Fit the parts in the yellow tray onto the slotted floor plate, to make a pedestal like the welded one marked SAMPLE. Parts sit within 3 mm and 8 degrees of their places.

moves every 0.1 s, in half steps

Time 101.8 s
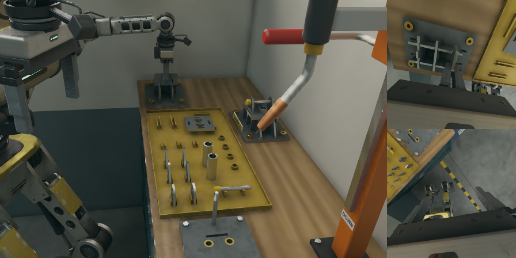C530 R448569373500600500473500404110e380529353 L478642586500600500513500401006e406595583

L500504500
L500506500
L500506500
L500506500
L500506500
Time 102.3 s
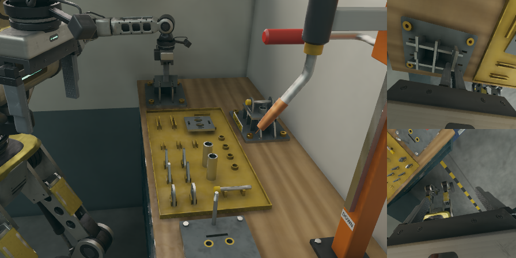C530 R448569373500600500473500404110e380529353 L478644586500600500513500401006e406595583

L498506500
L498506500
L500506500
L502508500
L502510500
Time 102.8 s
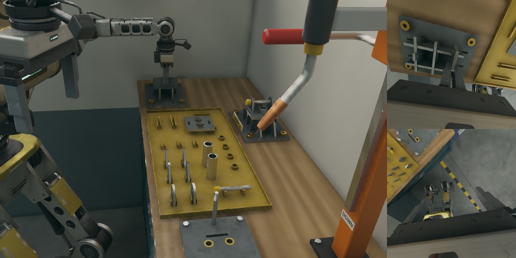C530 R448569373500600500473500404110e380529353 L478647587500600500513500401006e406595583

L500510500
L500508500
L500508500
L500508500
L500508500
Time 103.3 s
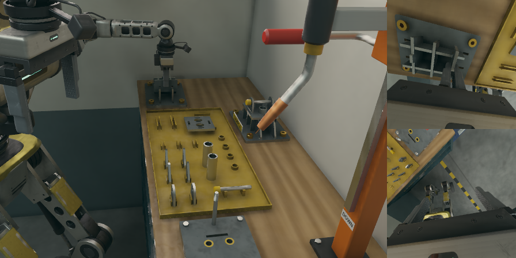C530 R448569373500600500473500404110e380529353 L478649587500600500513500401006e406594583

L500510500
L500510500
L500508500
L500508500
L500510500
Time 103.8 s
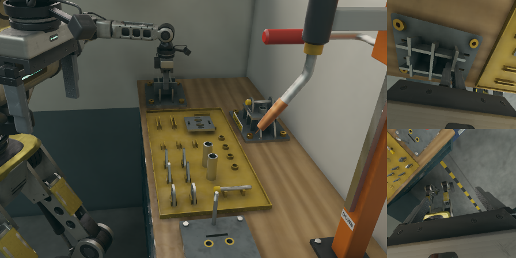C530 R448569373500600500473500404110e380529353 L478652587500600500513500401006e406594583

L500510500
L500508500
L500508500e502508500
L500510500
L500510500
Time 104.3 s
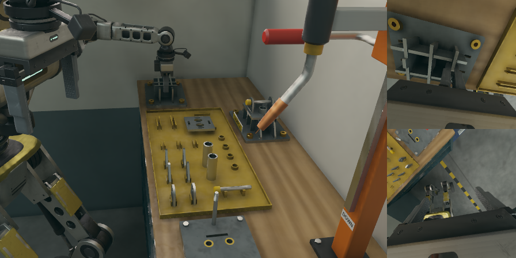C530 R448569373500600500473500404110e380530354 L478655587500600500513500401006e406595583

L500508500
L500506498
hold
hold
hold
L500502500500500500524
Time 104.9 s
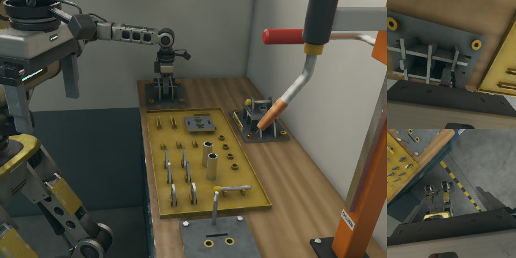C530 R448569373500600500473500404110e380530354 L478657587500600500513500401006e406595583

hold
hold
hold
L500496500
L500480500
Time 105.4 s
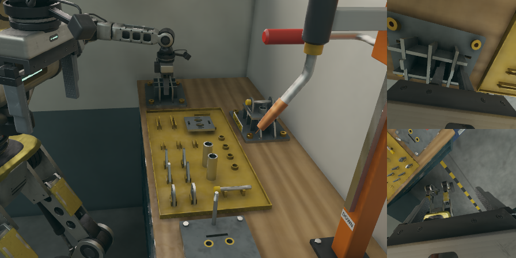C530 R448569373500600500473500404110e380530354 L478656587500600500513500401030e406595583

L498462500
L500440498
L501426494
L505442475500508500500
L508468453500516500500e514500500
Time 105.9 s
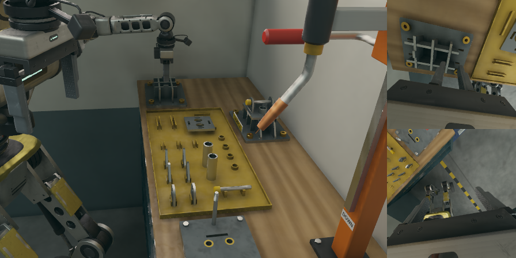C530 R448569373500600500473500404110e380530354 L478642584500600500511500401030e406594583

L516488421500526502500e524498501
L521496395500534500500e536496499
L523500378500542500500
L524500372498550500500
L524502370498554500500
